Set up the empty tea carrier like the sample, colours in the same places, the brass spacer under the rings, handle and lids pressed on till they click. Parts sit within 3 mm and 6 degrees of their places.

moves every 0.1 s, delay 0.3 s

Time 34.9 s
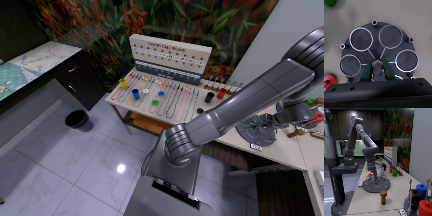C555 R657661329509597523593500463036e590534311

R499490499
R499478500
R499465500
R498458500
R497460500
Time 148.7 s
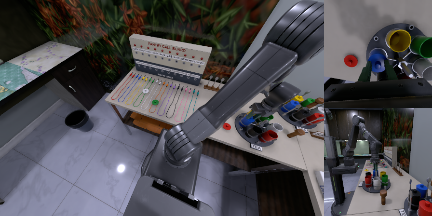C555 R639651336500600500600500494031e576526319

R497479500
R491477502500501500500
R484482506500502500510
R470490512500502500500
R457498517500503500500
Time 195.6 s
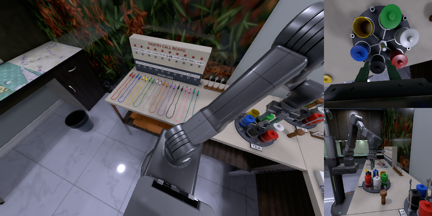C555 R645641325497600494583499444041e577525314

R446508506497500503500
R445507506497500502500
R445507506498500502500
R445508506498500502500
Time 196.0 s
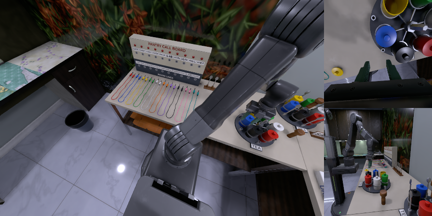C555 R625644327494599490583499444041e565519316

R445508506497500502500
R445508506497500503500
R446508506498500503500
R449509506498501502500
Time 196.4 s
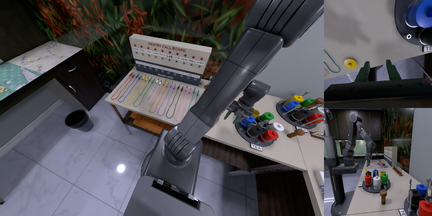C555 R599648330491599486583499445041e555515318

R454511505498500502500
R467513503498500502500
R482512502
R493507501
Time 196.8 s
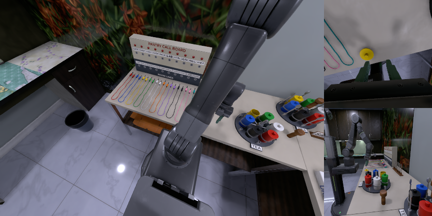C555 R576652333488598481583499444041e545513322

R497502500500500501500
R499500500
hold
hold
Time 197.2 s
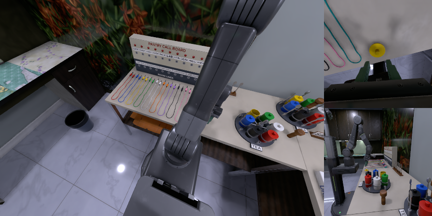C555 R566657334487597479583499444041e543515327

hold
R500500500
R501501500
hold
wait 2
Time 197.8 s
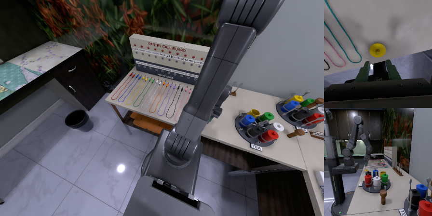C555 R566657334486597479583500444041e544515327

R500507499
R500516499
R500524500
R500526500
R500522500
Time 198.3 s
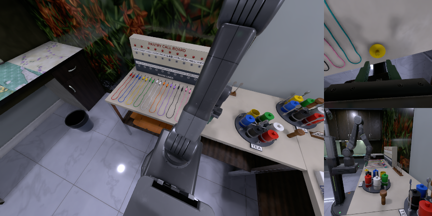C555 R566658334486597479583500444041e545516329

R499515499
R499507499
hold
hold
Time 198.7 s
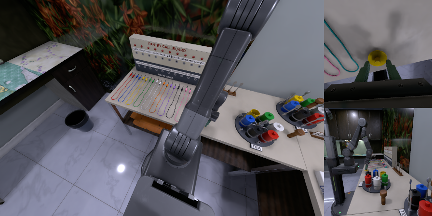C555 R566669334486597479583500445041e551523339

R500500500500500500467
hold
hold
R499499499
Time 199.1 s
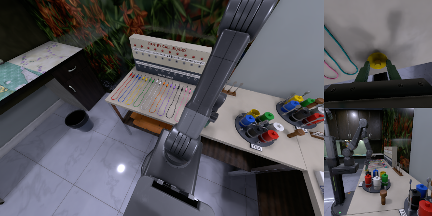C555 R566671334486597479583500444041e552524341

hold
hold
hold
hold
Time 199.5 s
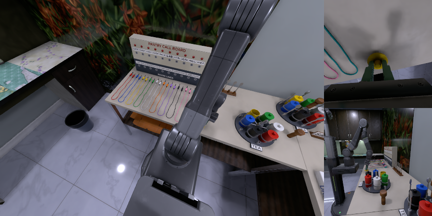C555 R566671334486597479583500444015e552524341

R500500499500500500494
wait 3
R499489500
R501477500
R511470501
R523468503
